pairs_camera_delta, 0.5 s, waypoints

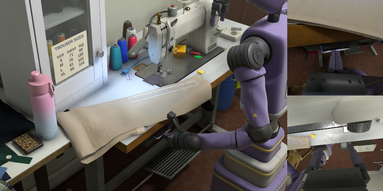R 329 -332 1730, -2 82 57, 65 -42 63, 68. L 86 156 1506, -50 -4 87, 83 -31 46, 0. Camera 1020, 2 -82 -57

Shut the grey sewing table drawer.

R: position x=-1 y=+0 z=+1 rotation rx=+0.0 ry=+0.0 rz=+0.0 | L: position x=+19 y=+10 z=-16 rotation rx=-0.1 ry=+0.5 rz=+0.2 grip=+29
